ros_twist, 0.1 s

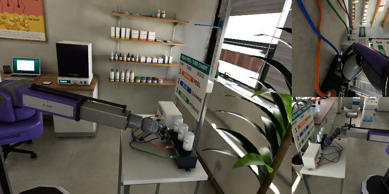R 772 -377 916, 62 -33 -71, 47 88 0, 0, tips 19 36 104, 19 59 104, 7 32 70, -8 29 63, -17 31 56. Base. Camera 172 -1052 1523, 50 79 -37, 86 -50 9

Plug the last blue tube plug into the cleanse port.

twist: {linear: {x: 0.019, y: -0.007, z: -0.001}, angular: {x: 0.00, y: 0.00, z: 0.00}}
gripper: {position: 0.001}
thumb: {thumb_x: 0.000, thumb_y: 0.013, thumb_z: -0.005}
index: {index_x: 0.001, index_y: -0.012, index_z: -0.012}
middle: {middle_x: 0.000, middle_y: 0.000, middle_z: 0.000}
ring: {ring_x: 0.000, ring_y: 0.000, ring_z: 0.000}
little: {little_x: -0.001, little_y: 0.001, little_z: 0.009}
cmd_vel: {linear: {x: 0.000, y: 0.000}, angular: {z: 0.00}}
